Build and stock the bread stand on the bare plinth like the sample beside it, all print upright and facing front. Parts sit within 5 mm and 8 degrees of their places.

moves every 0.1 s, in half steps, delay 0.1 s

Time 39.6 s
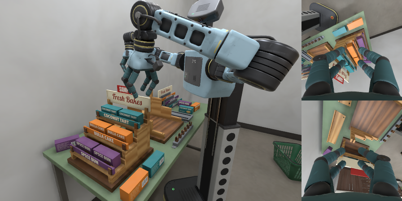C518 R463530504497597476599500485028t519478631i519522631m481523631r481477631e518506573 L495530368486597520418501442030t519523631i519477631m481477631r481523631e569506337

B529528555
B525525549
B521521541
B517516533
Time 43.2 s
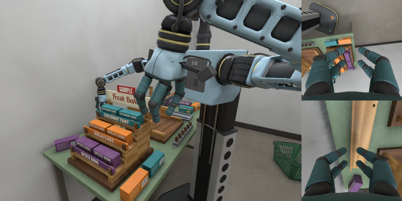C518 R416607507501600498580498440022t519481631i519519631m481519631r481481631e483522532 L508530329482597516434500425030t519523631i519477631m481477631r481523631e589506313

R502564498502508502500
R502538498
R502520498
hold
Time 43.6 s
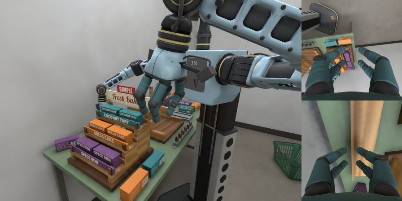C518 R416617507501600500578499437022t519481631i519519631m481519631r481481631e481527528 L508530329482597516434500425030t519523631i519477631m481477631r481523631e589506313

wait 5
R500498500
hold
hold
hold
R502512498502500502500
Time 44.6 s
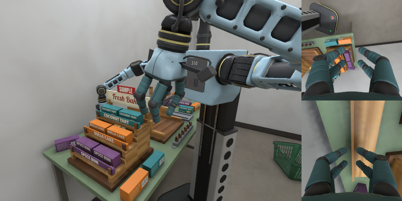C518 R416618507500600500578500437022t519481631i519519631m481519631r481481631e481527528 L508530329482597516434500425030t519523631i519477631m481477631r481523631e589506313

R502528494
R502548494
R504558494t500504500i500497500m500497500r500503500e482524468
R502556496t500505498i500490497m500491497r500509497
